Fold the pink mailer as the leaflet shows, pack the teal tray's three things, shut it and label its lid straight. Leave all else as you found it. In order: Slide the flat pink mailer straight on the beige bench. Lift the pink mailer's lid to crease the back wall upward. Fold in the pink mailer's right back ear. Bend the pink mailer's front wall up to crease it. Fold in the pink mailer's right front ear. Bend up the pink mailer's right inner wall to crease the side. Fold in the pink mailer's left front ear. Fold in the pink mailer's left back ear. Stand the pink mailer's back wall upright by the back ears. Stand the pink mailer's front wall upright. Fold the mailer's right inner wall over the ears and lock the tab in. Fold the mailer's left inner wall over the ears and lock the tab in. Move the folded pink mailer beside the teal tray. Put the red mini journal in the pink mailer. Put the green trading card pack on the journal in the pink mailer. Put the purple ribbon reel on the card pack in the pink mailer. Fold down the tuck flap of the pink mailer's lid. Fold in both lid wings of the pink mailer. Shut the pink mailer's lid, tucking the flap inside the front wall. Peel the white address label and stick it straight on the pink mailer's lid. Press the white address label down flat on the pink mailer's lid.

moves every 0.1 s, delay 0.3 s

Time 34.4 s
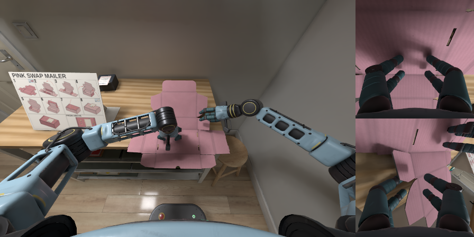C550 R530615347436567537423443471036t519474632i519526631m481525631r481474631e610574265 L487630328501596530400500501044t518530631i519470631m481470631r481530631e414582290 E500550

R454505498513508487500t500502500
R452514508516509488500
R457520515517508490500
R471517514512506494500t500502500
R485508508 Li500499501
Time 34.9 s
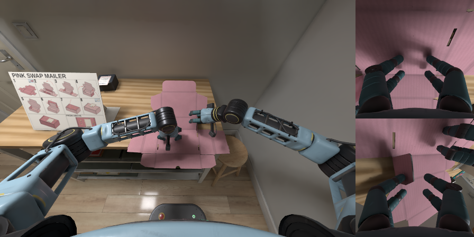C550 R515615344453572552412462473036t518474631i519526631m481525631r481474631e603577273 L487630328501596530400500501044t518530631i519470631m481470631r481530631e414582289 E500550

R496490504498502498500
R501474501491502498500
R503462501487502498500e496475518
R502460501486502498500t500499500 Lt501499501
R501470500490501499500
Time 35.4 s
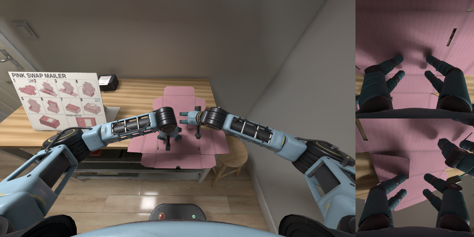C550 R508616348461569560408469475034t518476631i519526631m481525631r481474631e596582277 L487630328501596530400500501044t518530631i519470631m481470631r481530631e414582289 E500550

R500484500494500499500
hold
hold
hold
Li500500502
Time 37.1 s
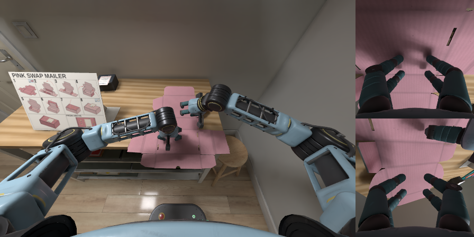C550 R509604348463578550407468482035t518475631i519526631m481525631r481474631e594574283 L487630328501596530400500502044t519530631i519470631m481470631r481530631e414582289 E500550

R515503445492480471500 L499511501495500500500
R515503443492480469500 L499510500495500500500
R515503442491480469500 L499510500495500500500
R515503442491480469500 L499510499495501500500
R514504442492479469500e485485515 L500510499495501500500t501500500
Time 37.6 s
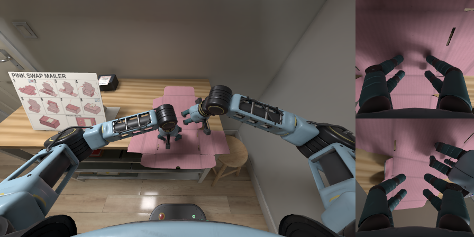C550 R513605334476588540406489467035t518475631i519526631m481525631r481474631e596570284 L487630328500597524400500502044t519530631i519470631m481470631r481530631e415582290 E500550

R506510450495475475500e485483514 L500510499494501500500
R496518460498470482500e486490511 L500510499494500500500
R488523467500467488500e488499508 L499511498494500500500t499500500
R485526470500465491500e487505506 L499511498494500501500t499500500
R483526470501465492500e486505507 L499511498495500501500i500499500
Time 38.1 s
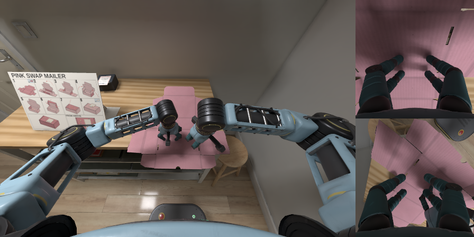C550 R519608308507596528426524437035t518475631i519526631m481525631r481474631e590563289 L487631328501599514400500503044t519530631i519470631m481470631r481530631e417581290 E500550

R483526471501465493500e485506506 L499511499495500501500
R483526471501465493500 L499512499495500501500t501500501
R484527473501466493500 L499512499494500501500i500499501
R488535479505475494500 Lt501500501
R493542486509487497500
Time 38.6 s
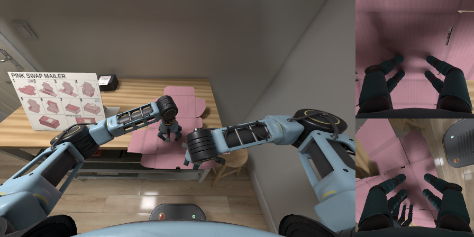C550 R513619295505594533470533410035t518475631i519526631m481525631r481474631e584566292 L487631329500600504400500502044t518530631i519470631m481470631r481530631e420581291 E500550

R497534492508495499500 L499511497500500500500
R499519497
R500507507 Lm500499501
R501502517
R501498521499500501500
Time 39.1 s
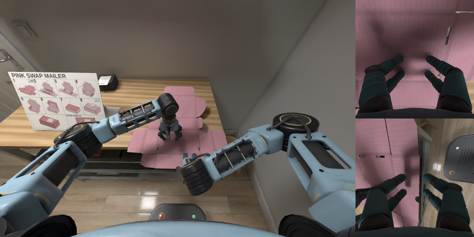C550 R509633289501591541497541409035t518475631i519526631m481525631r481474631e578571293 L487631329500600500400500503044t518530631i519470631m481470631r481530631e421581292 E500550

R502494518498500501500 Lt501500501
R503484513494499503500e520492494 Li500499502
R505474512490498505500e527487491 Lm500498501
R508468517487498507500i500497500m500497500
R510466525485497508500m500495500 Li500499501
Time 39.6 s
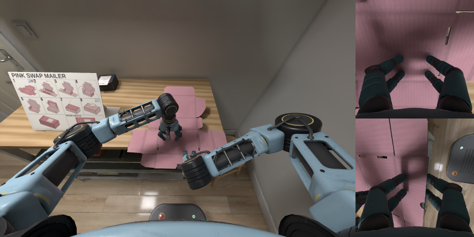C550 R509633295500591540498540409036t518475631i519527631m481527631r481474631e582569292 L487631329500600500400500503044t518530631i519470631m481471631r481530631e421581292 E500550

R510470533486498510500i500495499m500493499
R510475540488498510500i500494499m500492499
R510485543492498510500i500494499
R510493543496498509500i500494499m500491498
R508498532i500493499
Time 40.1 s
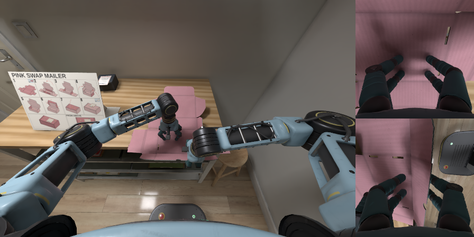C550 R512622301491597524497524403037t518475631i519528632m481530632r481474631e593563288 L487631329500600500400500503044t519529631i519470631m481470631r481530631e421581292 E500550

R506500518m500493498 Lt501501500m500498500
R513502504498500502500i500492498
R524504495496500501500
R534506490493500500500i500492498m500498500 Lt501501501r500501501
R539506488492500500500i500494499m500500501 Lr500501501
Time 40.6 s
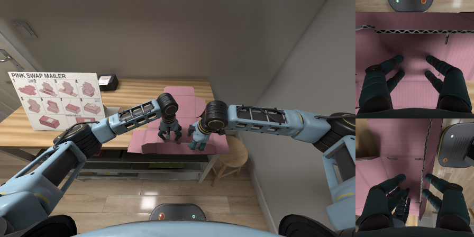C550 R515619315480597516497516401037t518475631i519528632m481523631r481474631e599561284 L487631329500600500400500503044t519530631i519470631m481470631r481530631e421581292 E500550

R540506491m500501501
R541506496496500499500i500497500m500502500
R540506500m500501500 Li500499500
R538505503i500500501
R518499510i500503501m500499500
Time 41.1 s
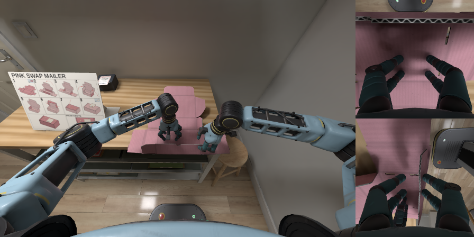C550 R529621312478597508497508400030t518475631i519522630m481523631r481474631e610560272 L487631329500600500400500503044t519530631i519470631m481470631r481530631e421581292 E500550

R494492517i500504501
R468489515i500504500e478499531
R451490505m500497499e473500536 Lt500501500
R452497492 Li500498501
R461505482m500497499 Lr500499500
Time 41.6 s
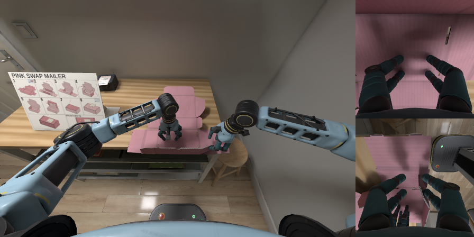C550 R537621315479598507497506400032t518475631i519523631m481527632r481474631e610559271 L487631329499600500400499503044t519531631i519470631m481470631r481531631e420581292 E500550

R470510477
R474512476 Lt500500501
R482509482500500501500
R490504490m500501501
R499489499m500502501 Li500498502m500499501
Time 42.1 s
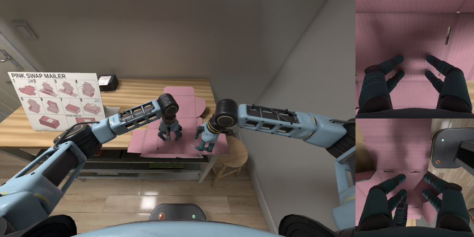C550 R521621311480598507497507400034t518475631i519525631m481523630r481474631e602562280 L487631329500600500400500502044t519530631i519470631m481470631r481530631e421581292 E500550

R505475505m500503501
R508464509m500503501
R509461510m500503501
R506471508 Li500498501
R503484504m500501500 Lt499501501
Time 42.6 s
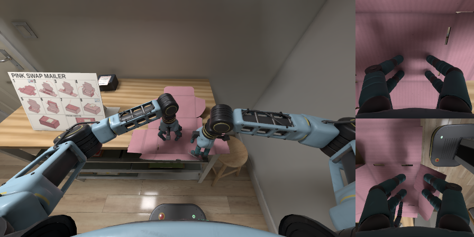C550 R519618308479597507497507400034t518475631i519525631m481524631r481474631e603560280 L487631329500600500400500502044t519530631i519470631m481470631r481530631e421581292 E500550

hold
hold
hold
hold
hold
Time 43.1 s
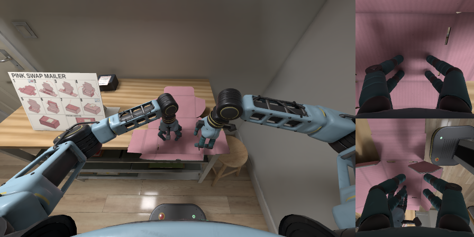C550 R521609311479597507497507400034t518475631i519525631m481526632r481474631e603557280 L487631329500600500400500502044t518530631i519470631m481470631r481530631e421581292 E500550

hold
R512500498490512499500 Lt501500500m500500501
R525499497480524499500
R536499495472532499500
R539499495469535499500e515496484
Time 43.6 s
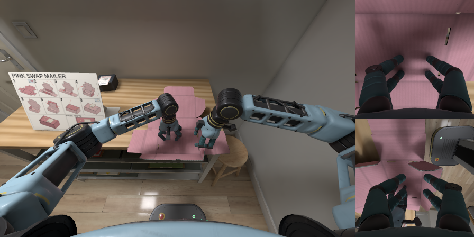C550 R521609311479598507497507400034t518475631i519525631m481526631r481474631e603557280 L487631329500600500400500502044t518530631i519470631m481470631r481530631e421581292 E500550

R540499494468536499500
R540501495469537500500 Li500498500
R542510494475539507500 Lm500501500
R544522493483543512500 Lm500501500
R547529492489547516500 Lm500501500
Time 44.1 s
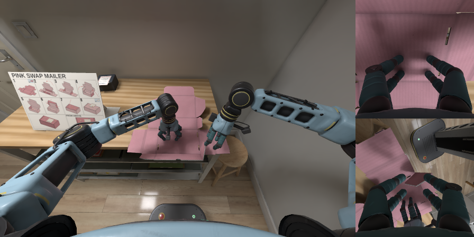C550 R536608308476594477452468418034t518475631i519525631m481526631r481474631e610556273 L487631329501600500400501503044t519530631i519470631m481470631r481530631e420581292 E500550

R548533492491548517500
R547533492492549517500
R544535492492546516500
R529540495495533510500
R511544498497518505500
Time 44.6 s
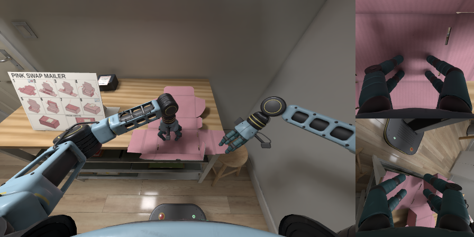C550 R554618305442580483426440471034t518475631i519525631m481526631r481474631e621556246 L487631329500600500400500503044t519531631i519470631m481470631r481530631e420581292 E500550

R494536501
R483522502 Lt500499501
R475507503
R471496502 Lr500499501
R475478501 Li500497502
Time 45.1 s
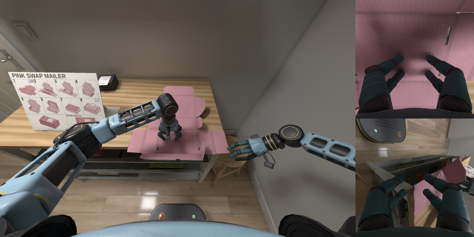C550 R561634304430571501429430502034t518475631i519525631m481526631r481474631e622557242 L487631329500600500400500503044t519531631i519470631m481470631r481530631e420581292 E500550

R483463503
R489459511501500499500
R491465520500500498500
R490471528500500497500 Lt500499500r500499500
R489473530500500497500e495502523
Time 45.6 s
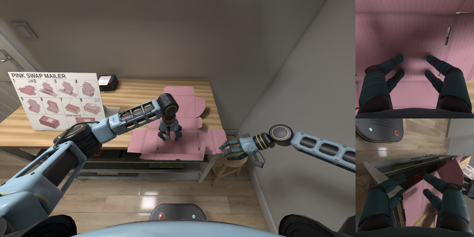C550 R553629305430572502428430502034t518475631i519525631m481526631r481474631e622557243 L487631329500600500400500503044t519530631i519470631m481470631r481530631e420581292 E500550

R486474528500500496500e494499525 Li500497501
R482474524500500495500
R479475521500500495500
R478475520500500494500
R473477514500500494500
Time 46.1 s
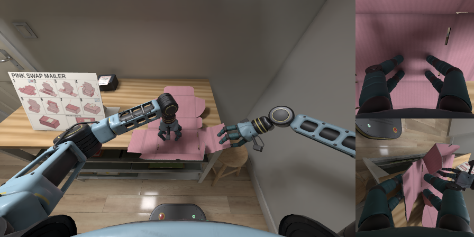C550 R549616315433574502426433502035t519474631i519525631m481526631r481474631e621556249 L487631329500600500400500503044t519530631i519470631m481470631r481530631e420581292 E500550

R469479508501500494500
R465481503501500494500
R464482501500500495500t500501500 Lm500501500
R463486501500500496500
R462491501500500496500
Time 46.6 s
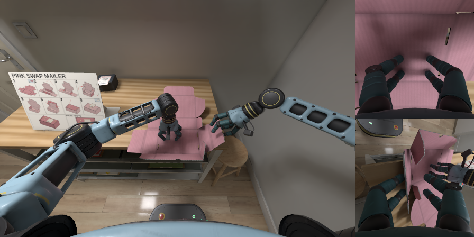C550 R538605322441581501420441502035t519474631i519525631m481526631r481474631e616556262 L487631329500600500400500503044t519530631i519470631m481470631r481530631e420581292 E500550

R462495500500500497500
R462498500500500497500e480497527
R465502500t500501500
R473505500 Li500497500m500502500
R497501500500500503500t500502500r500501500
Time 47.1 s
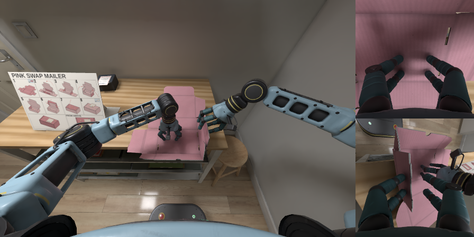C550 R523601322446584501416446502035t519474631i519525631m481526631r481474631e609555273 L487631329500600500400500503044t519530631i519470631m481470631r481530631e420581292 E500550

R522494500500500506500 Lt500499500
R541488499500500509500t500501500 Li500498501
R548486499500500509500
R550485500501500509500
R546486500501500507500t500495500i500505500m500504500r500495500
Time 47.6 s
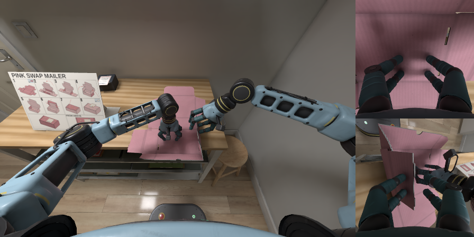C550 R520600322444583501417444502034t519475631i519525631m481526631r481474631e611555271 L487631329500600500400500503044t519530631i519469631m481469631r481530631e421581292 E500550

R528492501502501499500 L499509498
R507498502503501490500t500495500 L499508498i500498501
R491502504504501483500e492491518 L498506498m500503500
R484504504505502480500e487490525 L498505498r500499500
R483504504505502480500e485491527 L498503498
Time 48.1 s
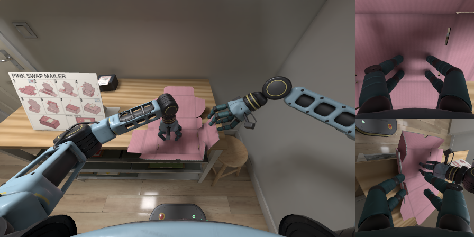C550 R537595322438578503422438501041t519471631i519529631m481529631r481471631e617554260 L487631329500600500400500503044t519530631i519470631m481470631r481530631e420581292 E500550

R483504503506503480500 L499502498
R483505503506502480500 L499500498
R482505503506502479500 L499499498
R482505503506502479500 L499497498m500501500
R482505503506503480500 L499496498t500501500m500499500r500501500
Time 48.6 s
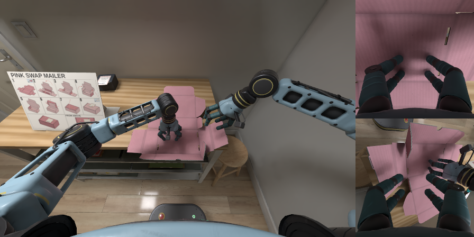C550 R533596324459591509409459500044t519470631i519530631m481530631r481470631e613551268 L487631328500600500400500503044t519530631i519469631m481471631r481530631e420581291 E500550

R483505502506503480500 L500495498i500501500m500498500
R482507502506502481500 L498493497500501499500t500496500i500506499m500503500r500496500
R478518502507501486500 L486481492499512496500m500503500
R472532502508501492500 L472469486498523493500t500499500i500502499m500502500r500498500
R468541501509500497500 L462459482498532490500t500493499i500511498m500511498r500489498e452483487
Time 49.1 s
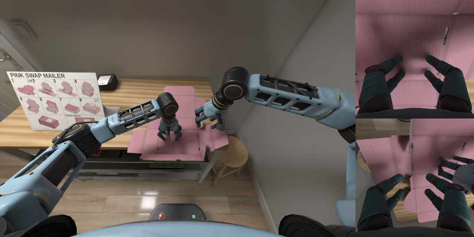C550 R526599325491598518400491502044t519470631i519530631m481530631r481470631e598547284 L487630328500600500400500503045t519530631i519468632m481471631r481530631e420580291 E500550

R467544500509500500500 L458458478497537489500t500499500i500501500m500501500r500499500
R475543499 L459466474497543492500t500494498i500508498m500508498r500492498
R484540498 L461476471497549495500t500502501i500498501m500496501r500503501
R490537498 L463484469497553497500i500498501
R493535499e491514503 L464489467498554498500t500503501
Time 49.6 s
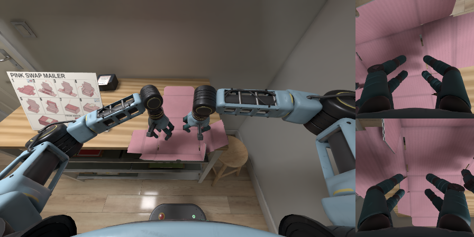C550 R514613327501596529400501502044t519470631i519530631m481530631r481470631e586553292 L475616322511599496409512539030t519523631i519477630m481478630r481522630e403575286 E500550

R496528499 L468500465503551495500
R498520499 L473511463509546491500
R499514498 L476519462513542488500
R500511498 L479520464514538488500
R501510498 L486515474510527491500
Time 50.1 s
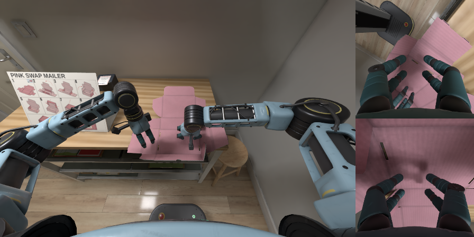C551 R510627327501595531400500502044t519470631i519530631m481530631r481470631e583558293 L461611310510599488453515587033t519525631i519475631m481475631r481525631e391572278 E500550

R501509499
Ri500501501
hold
Rt501502501
hold
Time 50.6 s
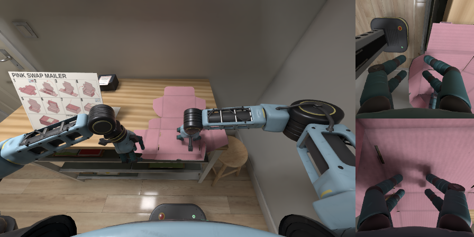C550 R510630328501595531400500502044t518469631i519529630m481530631r481470631e582559295 L454618299521598497501503600034t519525631i519475631m481475631r481525631e378569262 E500550

hold
Rt502502501
Ri500502502 L501500501
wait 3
L501515498
Rt502502500 L501528498
L501530503
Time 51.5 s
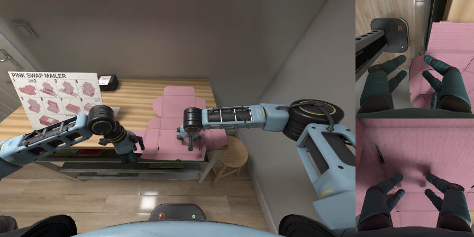C550 R510630328501595530400500501044t518469631i519530631m481530631r481470631e582559295 L454618299521598496502503600034t519525631i519475631m481475631r481525631e378569261 E500550

L501520510
Rt501503500 L501504517502500500500
L502492522505500500500
Ri500503501 L504485529508500500500
L507483534509500500500
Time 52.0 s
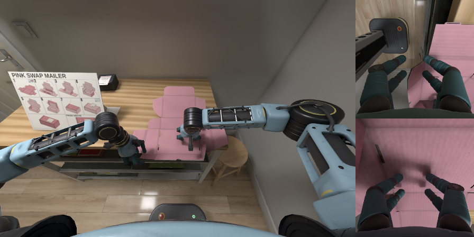C550 R510630328500595530400500501044t519469631i519530631m481530631r481470631e582559294 L454627300521598496502504600034t519525631i519475631m481475631r481525631e379572262 E500550

L517482536507500500500
L528483533m500502500
L541487521m500503499e530508536
L549493505
L551504483501500500500
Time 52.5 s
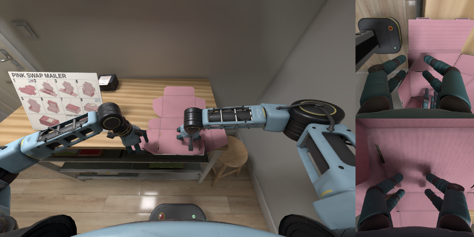C550 R510630328500595530400500501044t519470631i519530631m481530631r481470631e582559295 L458621313521598505502494600034t519525631i519475631m481473632r481525631e384574270 E500550

L547513468m500503499
L532513471
L516506483
L502490497m500499501
L495474505
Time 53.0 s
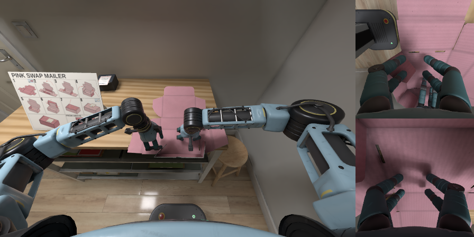C550 R510630328500595530400500501044t519470631i519530631m481530631r481470631e582559294 L476621310520598507502493600034t519525631i519475631m481476630r481525631e396579279 E500550

L492463509m500498501
L490461512500498500500m500498501
Rt501502500 L484471518503486498500
L478482525506472495500m500499500
R500509499501501500500 L473490530508462494500
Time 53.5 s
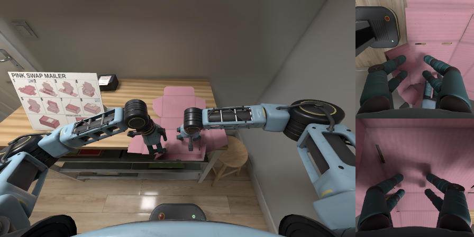C550 R510630328500595530400500501044t519470631i519530631m481530631r481470631e582559294 L477613310521598507502493600034t519525631i519475631m481476631r481525631e395575281 E500550

L471493532509458493500
L471494533509457493500
L473496533508459491500
L476506534501466484500
Rt501502501 L479517537493475474500
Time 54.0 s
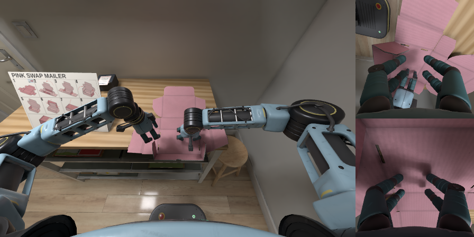C550 R510630328500595531400500501044t519470631i519530631m481530631r481470631e582559294 L467606322521595525458486590034t519525631i519475631m481475631r481525631e389573276 E500550

L481526538488481467500
L481529539487484463500
L481529539487484461500
R501510499 L481530540487484461500
L481530540487484461500
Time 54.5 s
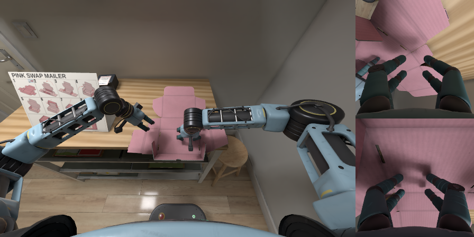C550 R510630328500595531400500501044t519470631i519530631m481530631r481470631e582559294 L459610335533589531425505565034t519525631i519475631m481475631r481525631e384575269 E500550

L484529538488485463500
Rt501502500 L497522528492489473500
L512513517
L522505508
L525501504
